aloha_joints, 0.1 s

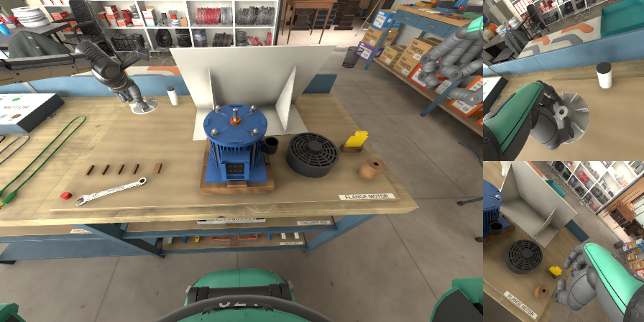R joints 120 96 -73 128 97 -87 25, 381 -329 276, 1 0 -100, 99 17 1, 12, tips 17 28 106, 17 66 108, 6 43 74, -10 40 66, -21 39 60. L joints 113 47 -117 73 72 -53 74, 691 338 71, 10 -14 -98, -83 -56 0, 9, tips 19 -30 107, 18 -62 109, 7 -45 63, -10 -43 56, -22 -42 51. Torso joints 226. Base. Head -2 43. Camera 145 -2 411, 63 -2 -78, -3 -100 1
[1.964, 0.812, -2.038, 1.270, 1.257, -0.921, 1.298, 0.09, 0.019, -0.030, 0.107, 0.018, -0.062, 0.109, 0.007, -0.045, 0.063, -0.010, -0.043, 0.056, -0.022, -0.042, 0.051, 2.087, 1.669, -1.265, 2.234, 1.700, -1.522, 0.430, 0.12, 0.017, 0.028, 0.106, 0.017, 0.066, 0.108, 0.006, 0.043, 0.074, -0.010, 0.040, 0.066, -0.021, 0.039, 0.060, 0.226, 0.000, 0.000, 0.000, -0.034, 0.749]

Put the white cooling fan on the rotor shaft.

[2.074, 0.917, -2.070, 1.515, 1.248, -0.951, 1.286, 0.00, 0.021, -0.053, 0.093, 0.023, -0.039, 0.093, 0.007, -0.045, 0.063, -0.010, -0.043, 0.057, -0.022, -0.042, 0.051, 2.088, 1.668, -1.264, 2.234, 1.700, -1.524, 0.430, 0.13, 0.017, 0.028, 0.106, 0.018, 0.066, 0.108, 0.006, 0.043, 0.074, -0.010, 0.040, 0.065, -0.021, 0.039, 0.060, 0.226, 0.000, 0.000, 0.000, -0.033, 0.749]
